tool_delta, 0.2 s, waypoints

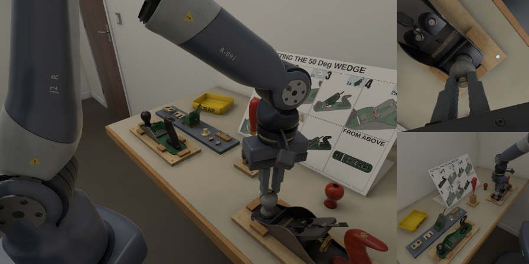R 125 368 377, 0 100 0, -98 0 -20, 15. Base. Camera 464, -3 51 86, 100 7 0

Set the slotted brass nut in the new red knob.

R500500500500499553500 B500500500
